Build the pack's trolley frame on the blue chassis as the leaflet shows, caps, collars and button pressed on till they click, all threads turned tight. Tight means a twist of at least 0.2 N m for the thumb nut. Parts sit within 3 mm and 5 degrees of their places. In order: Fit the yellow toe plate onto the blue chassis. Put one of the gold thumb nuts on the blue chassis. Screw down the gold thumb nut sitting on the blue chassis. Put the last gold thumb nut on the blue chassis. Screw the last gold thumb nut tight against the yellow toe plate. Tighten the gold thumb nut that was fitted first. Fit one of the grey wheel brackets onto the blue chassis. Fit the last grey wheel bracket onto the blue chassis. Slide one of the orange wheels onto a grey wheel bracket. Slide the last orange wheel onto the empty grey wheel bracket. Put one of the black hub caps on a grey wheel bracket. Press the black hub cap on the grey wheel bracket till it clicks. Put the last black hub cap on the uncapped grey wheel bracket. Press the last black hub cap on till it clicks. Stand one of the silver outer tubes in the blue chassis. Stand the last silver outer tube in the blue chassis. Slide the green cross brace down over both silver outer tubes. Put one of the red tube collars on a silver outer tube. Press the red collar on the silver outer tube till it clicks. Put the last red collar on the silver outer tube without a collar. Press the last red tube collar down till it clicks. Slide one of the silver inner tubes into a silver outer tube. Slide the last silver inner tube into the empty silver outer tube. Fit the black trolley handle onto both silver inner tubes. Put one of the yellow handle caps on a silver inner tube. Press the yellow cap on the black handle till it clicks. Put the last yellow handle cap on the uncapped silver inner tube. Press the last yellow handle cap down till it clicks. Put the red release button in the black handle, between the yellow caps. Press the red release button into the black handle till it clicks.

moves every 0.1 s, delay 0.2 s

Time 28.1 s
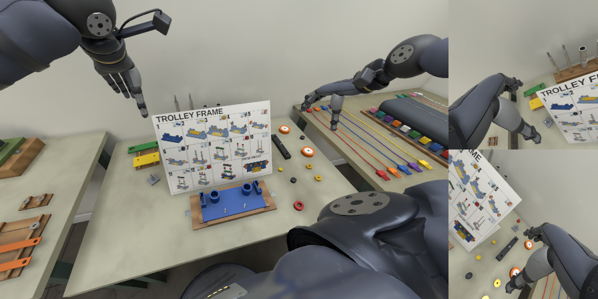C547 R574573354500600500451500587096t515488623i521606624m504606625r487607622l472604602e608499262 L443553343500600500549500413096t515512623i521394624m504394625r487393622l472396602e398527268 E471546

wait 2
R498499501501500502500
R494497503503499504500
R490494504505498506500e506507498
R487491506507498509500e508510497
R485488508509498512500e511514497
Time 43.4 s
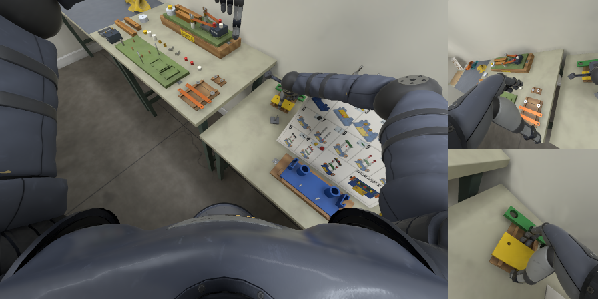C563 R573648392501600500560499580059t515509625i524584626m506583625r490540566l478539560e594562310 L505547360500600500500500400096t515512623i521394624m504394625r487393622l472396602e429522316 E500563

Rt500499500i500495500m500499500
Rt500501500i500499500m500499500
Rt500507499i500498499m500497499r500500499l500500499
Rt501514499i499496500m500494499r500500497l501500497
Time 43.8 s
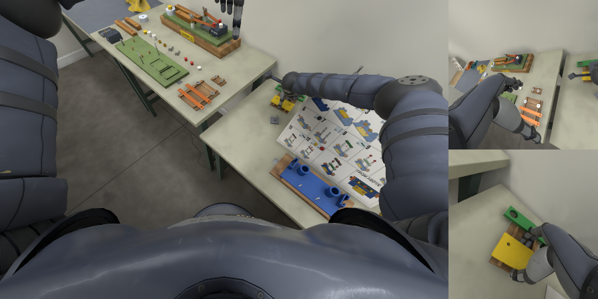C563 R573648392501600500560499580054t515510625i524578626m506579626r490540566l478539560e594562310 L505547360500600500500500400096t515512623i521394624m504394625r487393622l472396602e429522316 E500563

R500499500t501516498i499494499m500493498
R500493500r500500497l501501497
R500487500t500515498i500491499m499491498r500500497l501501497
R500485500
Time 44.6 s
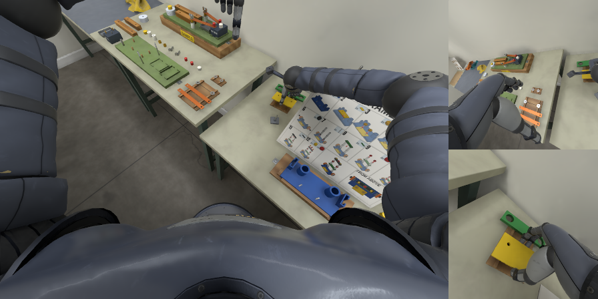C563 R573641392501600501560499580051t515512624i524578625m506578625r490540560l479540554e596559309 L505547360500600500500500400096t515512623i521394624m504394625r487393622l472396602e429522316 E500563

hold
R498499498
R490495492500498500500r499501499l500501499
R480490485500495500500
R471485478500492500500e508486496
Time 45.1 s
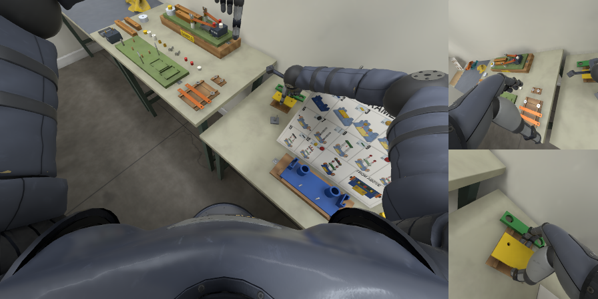C563 R573641392501600500560499580051t515512624i524578625m506578625r490541557l479541552e597558309 L505547360500600500500500400096t515512623i521394624m504394625r487393622l472396602e429522315 E500563

R465483473500490500500r500502499e507486497
R462485471500489501500e505488498
R462487470499489501500
R462487470499490500500
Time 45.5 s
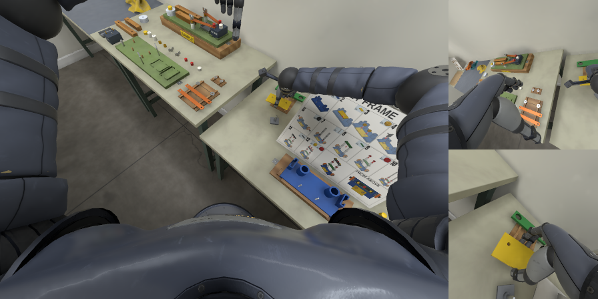C563 R564637384501600501553499585051t515512624i524578625m506578625r490542556l478542551e600554307 L505548360500600500500500400096t515512623i521394624m504394625r487393622l472396602e429522316 E500563

R462489469499489500500
R461490469500489500500
R461491470500489501500e493493505
R461492470499489501500
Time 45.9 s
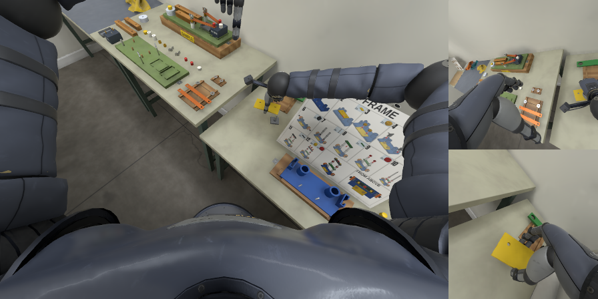C563 R545630369500600501536499593051t515512624i524578625m506578625r490543556l478542551e600551307 L505547360500600500500500400096t515512623i521394624m504394625r487393622l472396602e429522316 E500563

R463493471499490500500
R470494476500492500500
R479496482500494500500
R489498491
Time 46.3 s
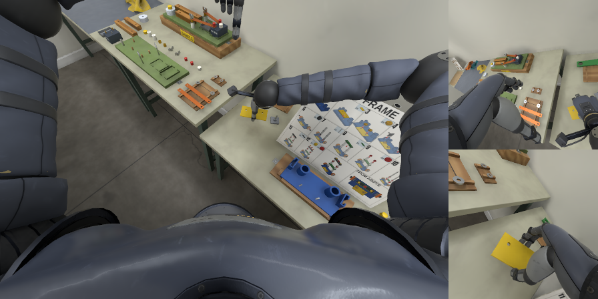C563 R528627356500600500521500598051t515512624i524578625m506578625r490543556l478542551e596549310 L505547360500600500500500400096t515512623i521394624m504394625r487393622l472396602e429522315 E500563

hold
hold
hold
R500500500 B500500499
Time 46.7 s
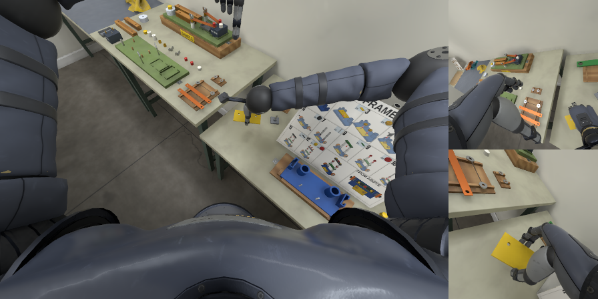C563 R522625352500600501515499599051t515512624i524578625m506578625r490543556l478542551e593549311 L505547360500600500500500400096t515512623i521394624m504394625r487393622l472396602e429522316 E500563

B499500494
B496500484
B493500472
R502499498 L503499498 B491500461
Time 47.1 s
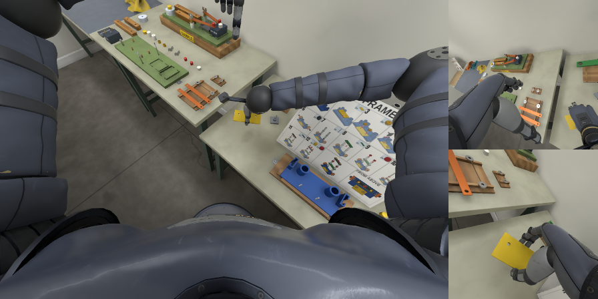C563 R522626352500600500515500599051t515512624i524578625m506578625r490543556l478542551e593549311 L505547360500600500500500400096t515512623i521394624m504394625r487393622l472396602e429522315 E500563

B489500451
R502500499 B487501442
B486501435
B485501430
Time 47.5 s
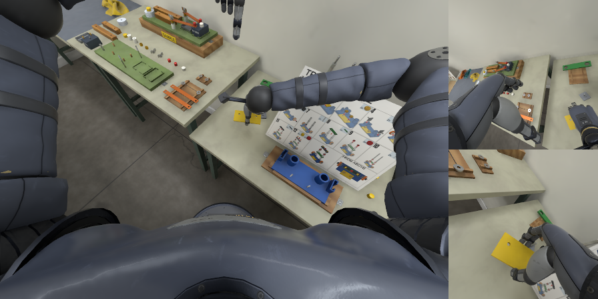C563 R523626352500600500516500599051t515512624i524578625m506578625r490543556l478542551e594549311 L505547360500600500500500400096t515512623i521394624m504394625r487393622l472396602e430522315 E500563

L501499499 B483501426
B482501423
B483501422
B483501424
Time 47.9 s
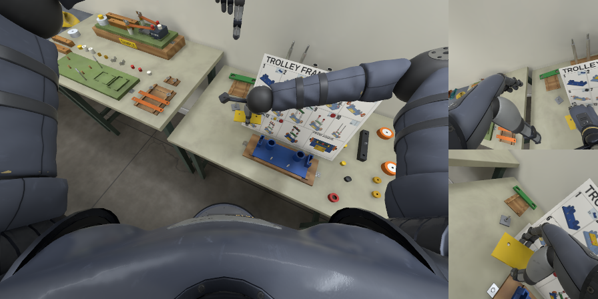C563 R523626351500600500516500599051t515512624i524578625m506578625r490543556l478542551e596549307 L505547360500600500500500400096t515512623i521394624m504394625r487393622l472396602e433522316 E500563

B484501427
B485501432
B486501438
B487501446
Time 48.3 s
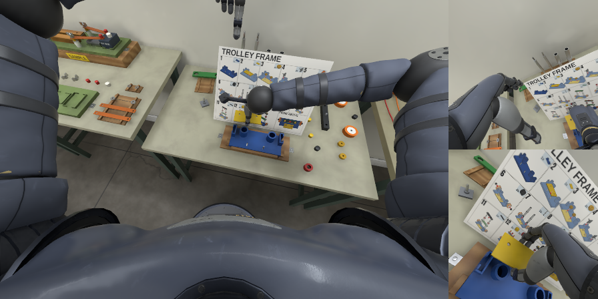C563 R523626351500600500516500599051t515512624i524578625m506578625r490543556l478542551e594549311 L505547360500600500500500400096t515512623i521394624m504394625r487393622l472396602e430522315 E500563

B490501455
L498500500 B493501466
R498500501 B495501477
B497500488
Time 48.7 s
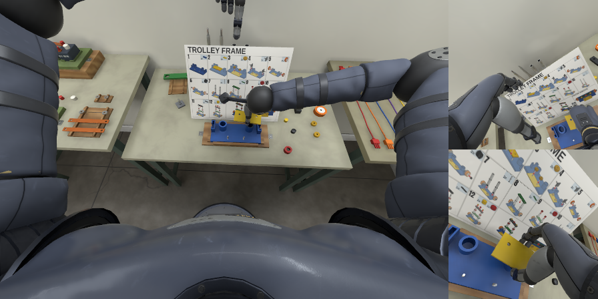C563 R523626352500600501515499599051t515512624i524578625m506578625r490543556l478542551e593549311 L505547360500600500500500400096t515512623i521394624m504394625r487393622l472396602e430522316 E500563

L497500500
L498500500
hold
hold
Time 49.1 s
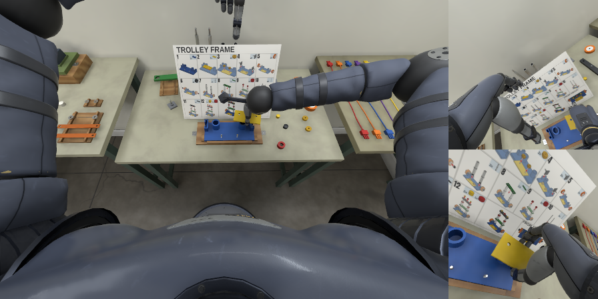C563 R522626352500600501515500599051t515512624i524578625m506578625r490543556l478542551e593549311 L505547360500600500500500400096t515512623i521394624m504394625r487393622l472396602e429522316 E500563

R500500500
hold
hold
R498500498
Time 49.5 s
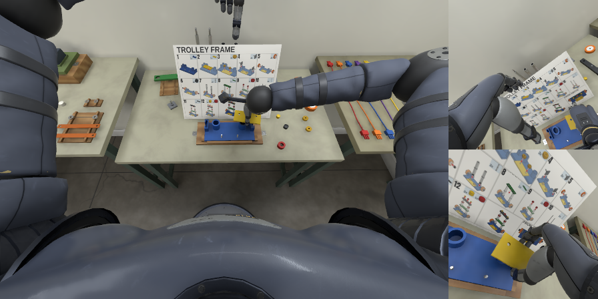C563 R522626352500600500516500599051t515512624i524578625m506578625r490543556l478542551e593549311 L505547360500600500500500400096t515512623i521394624m504394625r487393622l472396602e429522315 E500563

R488503491501497499500
R476507482502493498500
R466513475501490499500
R463519473500489500500e475514510
